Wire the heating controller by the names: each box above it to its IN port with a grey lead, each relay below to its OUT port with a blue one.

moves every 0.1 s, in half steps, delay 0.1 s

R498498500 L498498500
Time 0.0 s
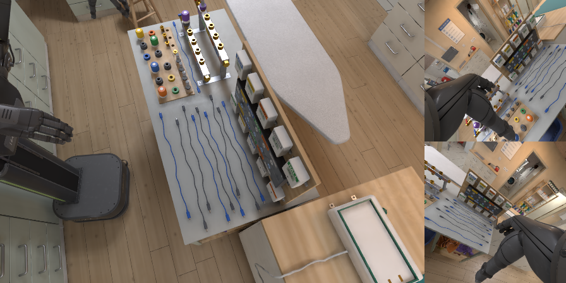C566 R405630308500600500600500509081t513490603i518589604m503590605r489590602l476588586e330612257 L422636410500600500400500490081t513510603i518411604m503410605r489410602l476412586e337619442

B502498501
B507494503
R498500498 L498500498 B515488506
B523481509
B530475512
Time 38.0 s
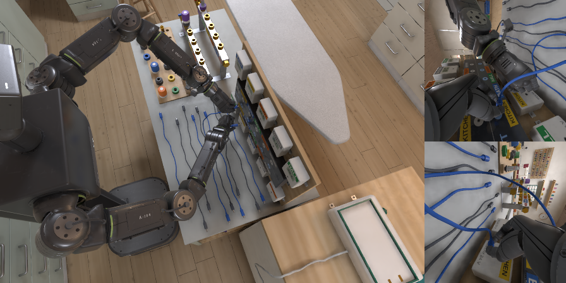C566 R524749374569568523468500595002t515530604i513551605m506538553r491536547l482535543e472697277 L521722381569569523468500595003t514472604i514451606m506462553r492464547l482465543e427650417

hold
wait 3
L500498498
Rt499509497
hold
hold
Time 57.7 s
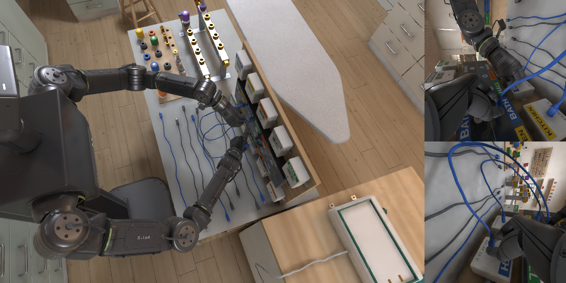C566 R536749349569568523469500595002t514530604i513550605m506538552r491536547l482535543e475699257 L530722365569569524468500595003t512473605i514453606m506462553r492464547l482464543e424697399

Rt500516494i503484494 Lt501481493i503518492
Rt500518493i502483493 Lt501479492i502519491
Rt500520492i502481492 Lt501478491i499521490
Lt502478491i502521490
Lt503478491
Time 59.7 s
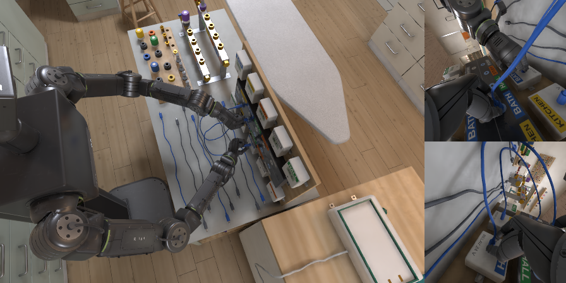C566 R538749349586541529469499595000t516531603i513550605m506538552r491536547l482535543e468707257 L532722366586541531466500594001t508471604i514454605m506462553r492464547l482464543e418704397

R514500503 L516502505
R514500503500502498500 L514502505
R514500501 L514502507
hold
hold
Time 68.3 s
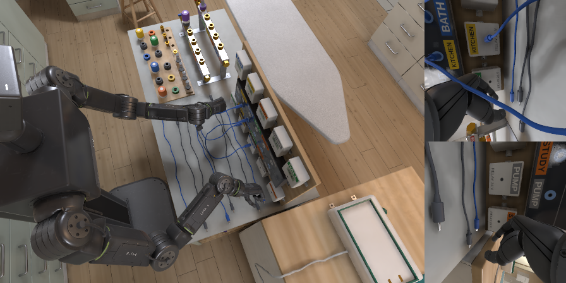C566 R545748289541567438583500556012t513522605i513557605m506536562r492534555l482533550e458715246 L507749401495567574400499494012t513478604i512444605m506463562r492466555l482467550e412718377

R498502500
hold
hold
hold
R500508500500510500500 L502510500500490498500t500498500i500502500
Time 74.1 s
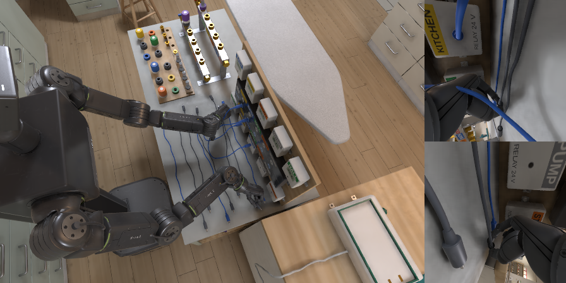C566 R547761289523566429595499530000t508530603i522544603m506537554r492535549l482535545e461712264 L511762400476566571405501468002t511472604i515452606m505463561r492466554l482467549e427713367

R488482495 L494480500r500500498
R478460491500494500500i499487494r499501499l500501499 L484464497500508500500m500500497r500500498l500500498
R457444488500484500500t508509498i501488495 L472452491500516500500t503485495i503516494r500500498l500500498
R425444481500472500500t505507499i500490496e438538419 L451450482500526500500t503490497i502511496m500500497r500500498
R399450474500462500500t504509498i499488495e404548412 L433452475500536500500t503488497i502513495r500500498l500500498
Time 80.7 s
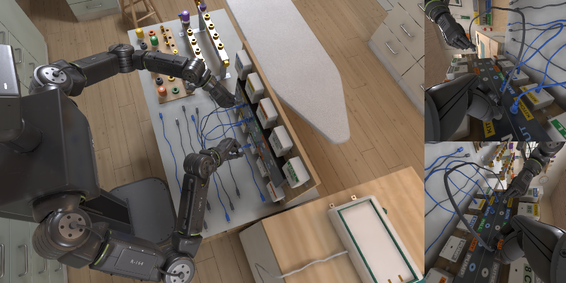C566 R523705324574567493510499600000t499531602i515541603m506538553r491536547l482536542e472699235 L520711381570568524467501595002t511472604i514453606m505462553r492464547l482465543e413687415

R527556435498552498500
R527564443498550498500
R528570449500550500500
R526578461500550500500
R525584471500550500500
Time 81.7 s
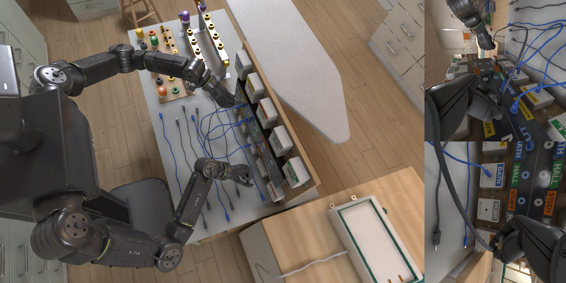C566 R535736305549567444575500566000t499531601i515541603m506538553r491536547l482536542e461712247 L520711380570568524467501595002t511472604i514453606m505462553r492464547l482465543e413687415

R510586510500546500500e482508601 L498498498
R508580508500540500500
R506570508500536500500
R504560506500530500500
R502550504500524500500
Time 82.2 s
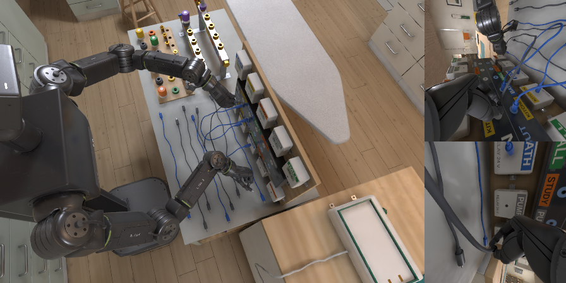C566 R537753306529567432592500540000t499531601i515541603m506538553r491536547l482536542e458714266 L520711381570568524467501595002t511472604i514453606m505462553r492464547l482465543e414688415

R500540502500516500500
R500532500
hold
hold
R498502498
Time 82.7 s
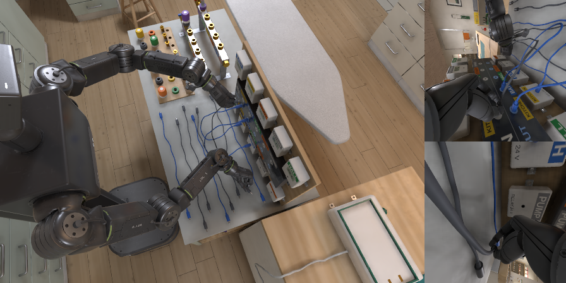C566 R537761306521567429596500529000t499531601i515541603m506538553r491536547l482536542e458711274 L520711381570568524467501595002t511472604i514453606m505462553r492464547l482465543e413688415

hold
hold
hold
Rt507509498i501494497
Rt499500500i500499500
Rt500499500i500501500
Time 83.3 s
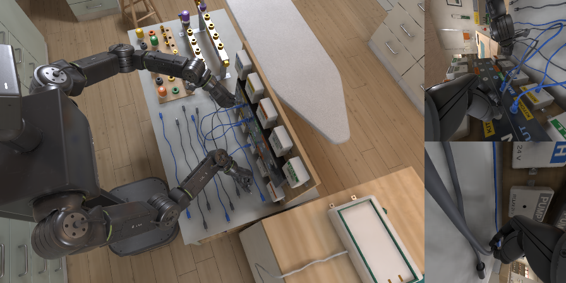C566 R537762307521567429596500529000t498531601i515542603m506538553r491536547l482536542e458711275 L520711381570568524467501595002t511472604i514453606m505462553r492464547l482465543e413688415

Rt501498500i500501500
Rt502498500i500502499
Rt502498500i500502500
Rt507493502i498510501m500499503r500498502l500499503
Rt513493503i498513502m500498504r501498503
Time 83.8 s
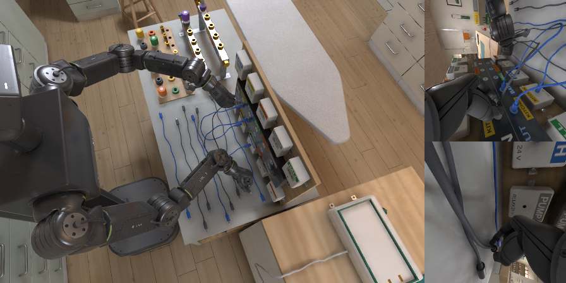C566 R537762307521567429596500529000t498528601i515544603m506538553r491536547l482536542e458711275 L520711381570568524467501595002t511472604i514453606m505462553r492464547l482465543e413688415

Ri498510501m500499506r500499505l501498505
Rt509498501i499504501m500500503r500499504l500499502
Rt507500500m500500502l501498503
Rt503501500m500500502r500500502
R498492498r500500502l501499502
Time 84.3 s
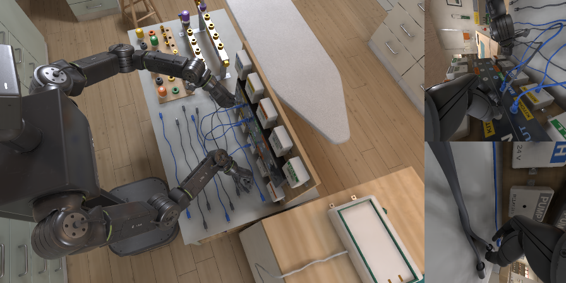C566 R537762307521567429596500529013t512521604i513557605m506536558r491534552l482533547e458711275 L520711381570568524467501595002t511472604i514453606m505462553r492464547l482465543e414688415

R498482498t499501500
R498474498500498500500m500500502r500500502l500500501
R498472498500492500500
R496472496500482500500
R496472496500474498500m500501501l500501501
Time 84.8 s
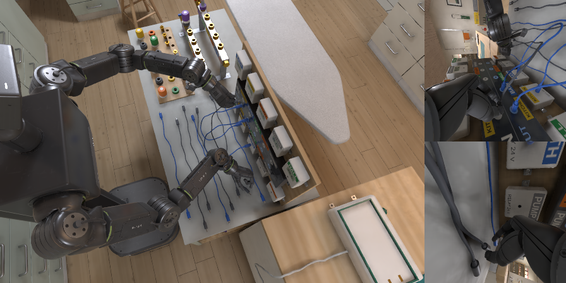C566 R537759307522567429595500530012t512522604i513556605m506536561r492534555l482532549e458712273 L520711381570568524467501595002t511472604i514453606m505462553r492464547l482465543e413688415

R494472494500466498500
R494472494500462500500
R494472494500462500500
R494472494500464500500
R494476496500470500500
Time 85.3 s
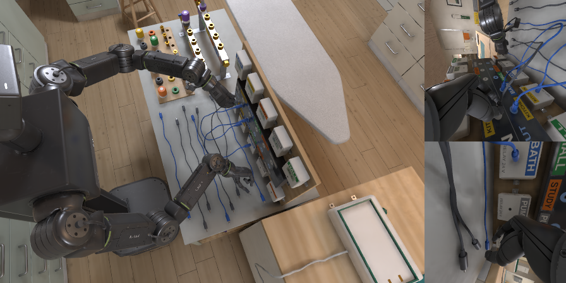C566 R537753307538567436586500551012t512522604i513556605m506537562r492534556l482533550e456716262 L520711381570568524467501595002t511472604i514453606m505462553r492464547l482465543e413688415

R494480496502474500500
R496488496502482500500
hold
R498496498
hold
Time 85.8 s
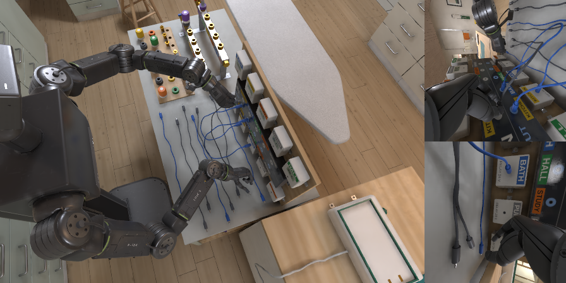C566 R537750306548567444576500565012t512522604i513556605m506537562r492534556l482533550e456716253 L520711381570568524467501595002t511472604i514453606m505462553r492464547l482465543e414688415

hold
hold
R496524496
R492546494498500500500
R492560492
R492558494
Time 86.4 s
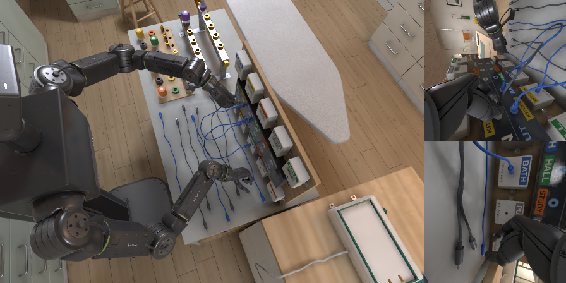C566 R536753306548567444576500565012t512522604i513556605m506537562r492534556l482533550e455717254 L520711380570568524467501595002t511472604i514453606m505462553r492464547l482465543e414688415

R494548494
R496534496
R498520498
hold
hold
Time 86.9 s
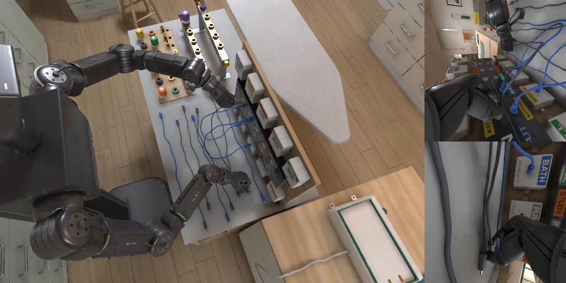C566 R535762306548567443576500565012t512522604i513556605m506537562r492534556l482533550e453718255 L520711381570568524467501595002t511472604i514453606m505462553r492464547l482465543e414688415

Ri500501500
Rt501500500
hold
R498502498500500500500t501504500i501496500
R498502498498500498500
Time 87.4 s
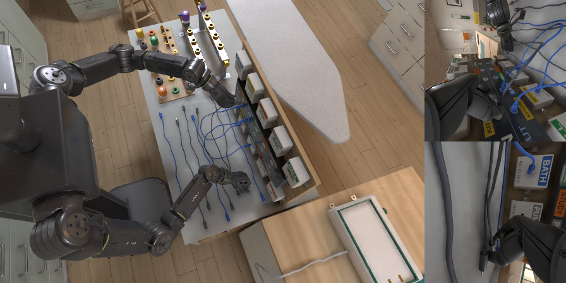C566 R535762306548567443576500565011t512522604i512556605m506537562r492534556l482533550e453718255 L520711381570568524467501595002t511472604i514453606m505462553r492464547l482465543e414688414

Rt501504500i501495500
R498502498500500500500t501504500i501494500
Ri501494500
R498502496500500500500t500504500i501492499
Rt500504500i501491499
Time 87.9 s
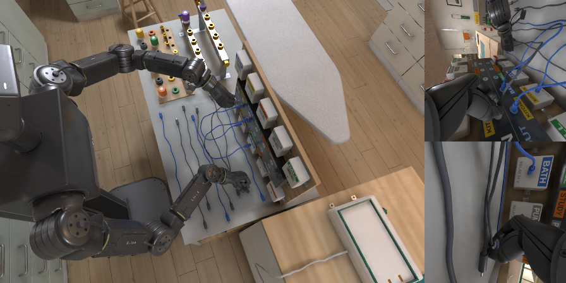C566 R535762306549566443576500565005t512527604i512554606m506537562r492534556l482533550e453718255 L520711381570568524467501595002t511472604i514453606m505462553r492464547l482465543e414688414

R498502496500500502500i501491499
R498496496i501492498
R496484496t502510496i503485494m500500499r500500498l500500498e508494492
R492464498502496502500t502518492i504479490m500500497l501500498
R486444501502488502500t502516494i503486494r500500497
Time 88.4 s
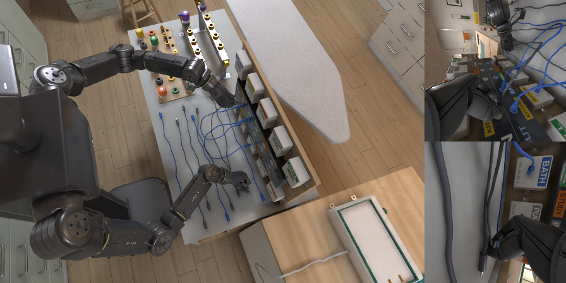C566 R535762306549566443576500565002t512528605i513549606m506537562r492534555l482533550e453718255 L520712381570568524467501595002t511472604i514453606m505462553r492464547l482465543e414688414

R474426503500478500500t501511496i501492497m500500497l501500498
R462412508500470500500i500491497m500500497r500500498
R450400510500462500500t502513496i501488496r500500498l500500498
R441396513500458500500t502515495i502485495m500500497r500500498l500500498
R433392515500454500500t502516494i503483493r500500498
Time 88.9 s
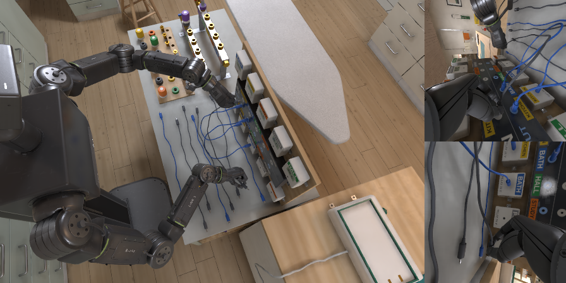C566 R530747307557567452565500576002t513529604i513550606m506537557r492534552l482533547e454717245 L520711381570568524467501595002t511472604i514453606m505462553r492464547l482465543e413687414

R429392517500452500500t502518493i503481492m500500498r500500498l500500498e517474439
R427392521500452500500t502520492i503479491m500500498r500500498e524470447
R427394523500452500500i504480491m500500498r500501498l500501498
R429396529500452500500m500501498
R434398537500452502500t503520492r500501499
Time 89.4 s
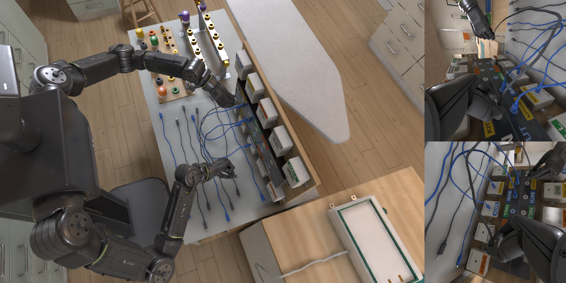C566 R517726312569567473537500593001t513530604i515549606m506537554r492534549l482533544e457712233 L520711380570568524467501595002t511472604i514453606m505462553r492464547l482465543e414688414

R440398547500452502500
R448398556500452500500
R459402568500452500500
R469406579500452500500r500501499l500501499e578436543
R484414591500452500500e590412542
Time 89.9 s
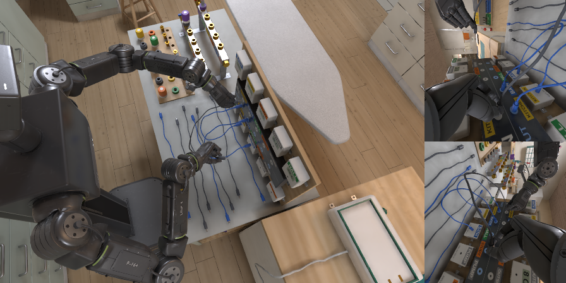C566 R506705322574567497505500600001t513529604i513549606m506538553r492534548l482534543e466705234 L520711380570568524467501595002t511472604i514453606m505462553r492464547l482465543e414688414

R496422598500452502500e584410550
R509430604500458502500e569424567
R515436609502464502500
R521442617502476500500
R527450623502486500500
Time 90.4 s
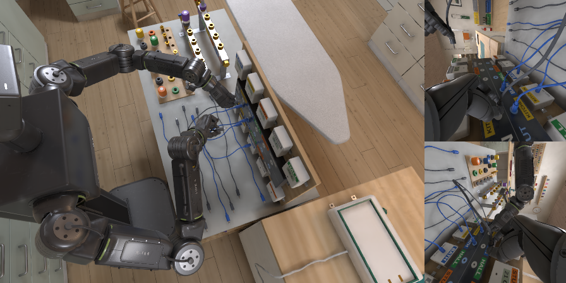C566 R505690343572567518474501597001t513529604i513549606m506538553r492535547l482535543e481690246 L521712380570568524467501595002t511472604i514453606m505462553r492464547l482465543e414688414

R537468620
R549496610
R556520590
R563530567
R558528545
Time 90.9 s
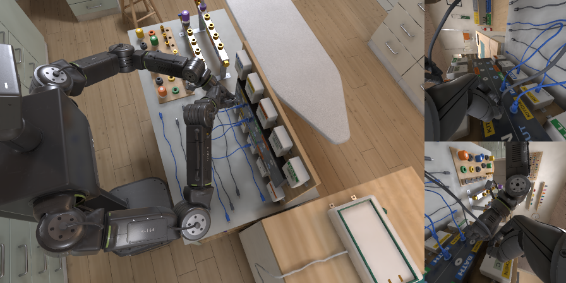C566 R513686366570568523468501595001t513529604i513549606m506538553r492535547l482535543e484683267 L520711381570568524467501595002t511472604i514453606m505462553r492464547l482465543e413688415

R549522530
R535514516
R520508507
Rt502518493i503484494r499501500
Rt502512496i502490497
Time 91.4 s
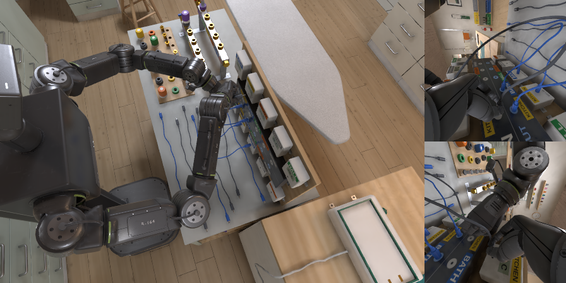C566 R522691373570567523468500595001t513529604i513549606m506538553r492535547l482535543e483682273 L520711381570568524467501595002t511472604i514453606m505462553r492464547l482465543e413688415

Rt501510497i501492498
Ri501491497
Rt501509497i501490496
hold
hold
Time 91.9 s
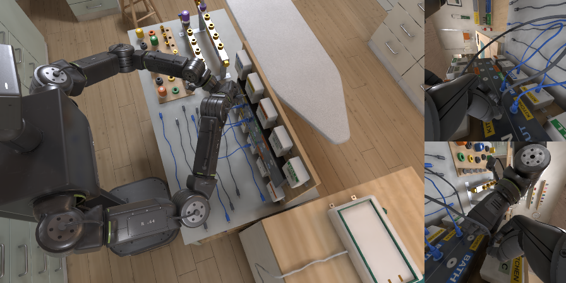C566 R523691374570567523468500595002t513529604i513550606m506538553r491536547l482535543e483682273 L520711381570568524467501595002t511472604i514453606m505462553r492464547l482465543e413688415

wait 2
Lt504479492
hold
R498498498
R502498502 L504498498
R508496506 L508498498
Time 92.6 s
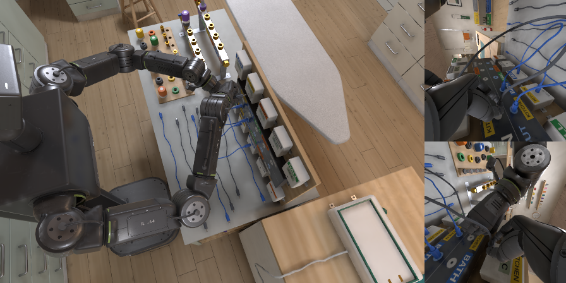C566 R523691374570567523468500595002t513529604i513550606m506538553r491536547l482535543e483682273 L520711381570568524467501595002t511472604i514453606m505462553r492464547l482465543e413688415

R510496506 L512496497
R512496503 L512496499
R512498501 L512498501
R512498501 L512498501
R512498499 L512498501
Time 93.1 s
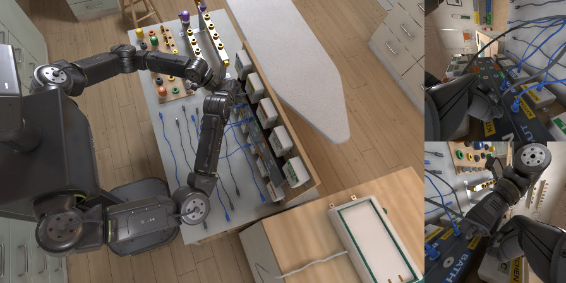C566 R525691375570567523468500595002t514529604i513550605m506538553r491536547l482535543e483681275 L523711381570568523467501595002t511472604i514453606m505462553r492464547l482465543e415687414

R514500499t499512496i502489497 L512498503
R516502499t499514495i502487496
Rt499516494i503485495 L510502502
Rt499513495i502486495
Rt499515494i503484494
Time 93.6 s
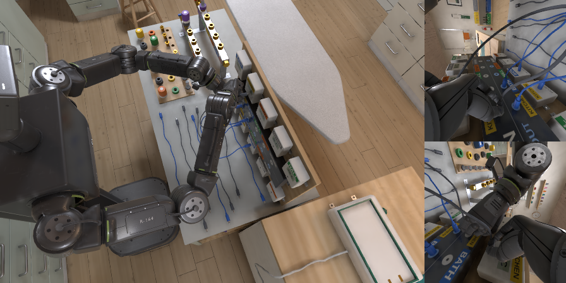C566 R527691375570567523468500595001t515530604i513550606m506538553r491536547l482535543e483680276 L524711382570568523468501595002t512472604i514453606m505462553r492464547l482465543e417687413

Rt499517493i502482493
Rt500519492i503480491
Rt500519492i503479491 Lt502479492
hold
hold
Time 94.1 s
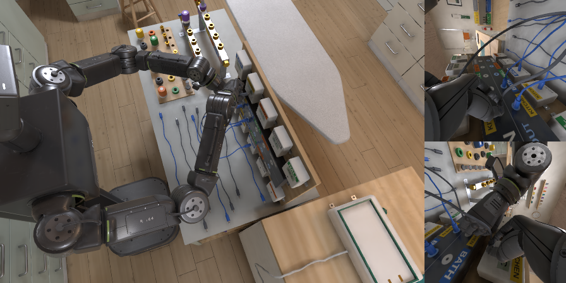C566 R527690375570567523468500595001t514530604i513550606m506538553r491536547l482535543e483680276 L524711382570568523468501595002t512472604i514453606m505462553r492464547l482465543e417687413

hold
R506500496500492500500t500523490i504476489 L506502502t502476490i504524488
R510502496500486500500t501523489 L510502504502500498500t502475489i504525487
R514502493502482498500i504476488 L512504503
R514502495502484498500t500523489i504475488 L514504503
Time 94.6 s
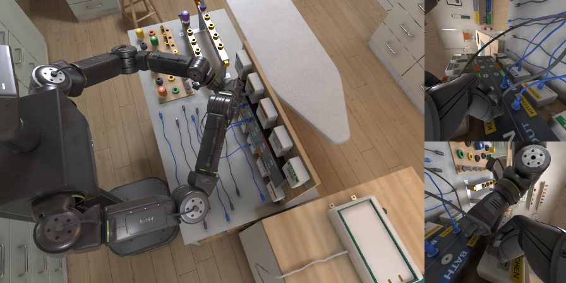C566 R527690375569567526465500594001t514530604i514550606m506538553r491536547l482535543e484679276 L525711382570568523468501595002t512472604i514453606m505462553r492464547l482465543e417687413

R514500495
R512502497500494500500
hold
hold
hold
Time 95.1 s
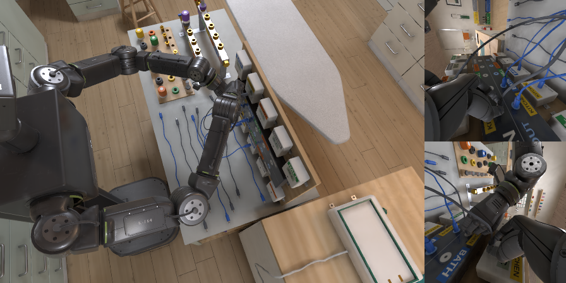C566 R528690375568567531458500591000t515531603i513550606m506538553r491536547l482535543e484679275 L525711382570567524468500595002t512472604i515453606m505462553r492464547l482465543e418687412

hold
R502502500t499516494i503482493 L504502502t501482494i502518492
R494504498t500505499i501494499 L496502498t500495498i500506498
R488504497t500499500i500501500 L490504496t500501500i500499500
R484504495t500499500i500501500 L486504495t500501500i499499500
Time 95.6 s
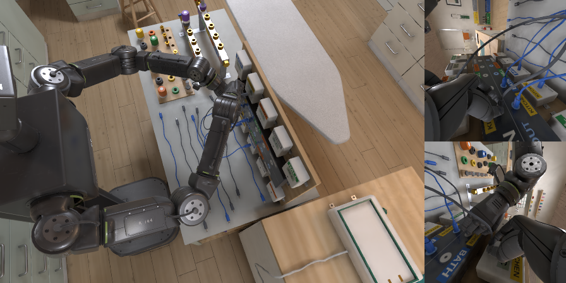C566 R528690375568567531458500591001t514531604i513550606m506538553r491536547l482535543e484679274 L525711382570567524468500595002t512472604i515453606m505462553r492464547l482465543e418687412

R480502493t500498499i500501499 L482502493t500501500i500498500
R476500491i500502499 L480500491t501502500i500498500
Rt501497500i500504500 L482498493t501504500i499494500m500500502r500500501l500500501
Ri500503500 Lt501504500i499495499m500502503r500501503l500501503
Rt500498501m500500502r500500501l500500501 Lt501501500m500500505r500502506
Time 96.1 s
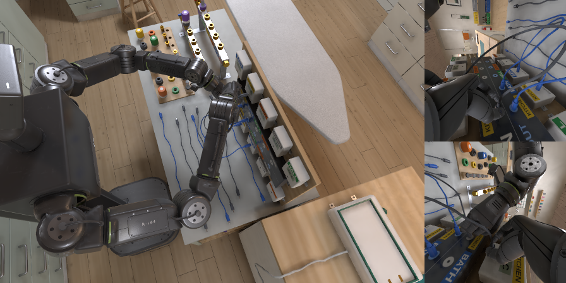C566 R525691374568567531458500591006t514527603i513554606m506538553r491536547l482535543e484681272 L522712381570567524467500595008t512476604i514449606m505462553r492464547l482465543e415688414

Rt499498501m500500505r500500503l501498505 Lm500500504l501501504
Rt498499501r500499503l500499503 Lt500498500i499499500m500500503r500500503l500500503
Rt498499500m500497504r500498505l501498505 Lt500499500m500500502r500499503
R496498496500502500500t499503500i500496500m499499506r500498506l500499504 Lt500497500i499501500m500500504r500500503l500501503
R496498498500512498500t499505500i500494500l501499504 L498496496502502498500t500495500i500504500m500500504
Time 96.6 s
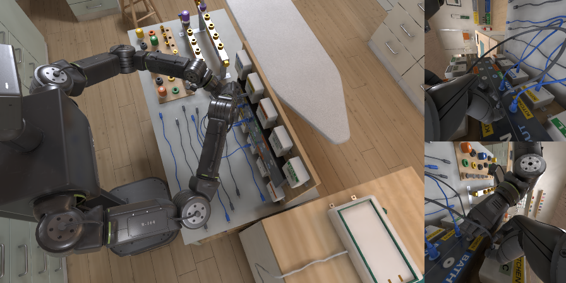C566 R525692374568567531458500591009t513525605i513555606m506537558r491535551l482534546e484681272 L522712381570567524468500595010t512476604i513445605m505463559r492466553l482466548e414688414

R494498498500522498500
R496498500500520500500t500505500i501494500 Lt500496500i500504500
Rt500505500i501494500 L498498496500500500500t500496500i500504500
Rt500505500i501494500 Lt500496500i500504500
R498498496502502498500t500501499i500495499 L498498496500500498500t500496500i501505500
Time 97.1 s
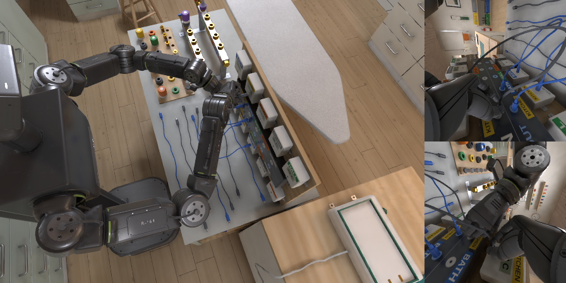C566 R524691374570567524467500595000t513530605i514548606m505537562r491534556l482533550e483682274 L522712381571566524468500595002t513471604i513450605m505463562r492466556l482467550e414688414

Rt501506497i501493497m500500499r500500499l500500499 L498498496500500500500t500501500i501505500
R500498496500500500500t501510496i502489496m500500497r500500497l500500498 L500498498500500502500t500501500i501505500
R504498498t501514495i502487494l501500498 L504498500t500495498i500504498
R508496500i502487495m500500497l501500498 L508498502t501488497i501506497m500500498r500500498l501499498
R514496501500500502500m500500497r500500498l501501498 L514498503t501485495i501509495m500500497
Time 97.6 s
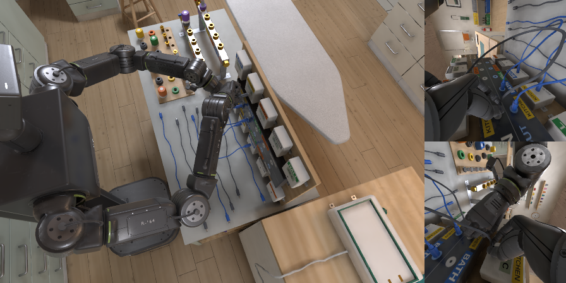C566 R524691374571566524468500595000t513531604i514546606m505537561r491534554l482533549e483682274 L522712381571567524468500595000t513471605i514454606m505463562r492466556l482467550e414688414

R520496503r500500498 L518498503i502512495r500500497
R526498505m500500497r500500498l500500498 L524498505m500500497l500500498
R530500505 L528500509i502512496r500500498
R532504505m500500498r500500498l500500498 L531500511m500500497r500500498l500500498
R530504505m500500498r500501498 L528502509
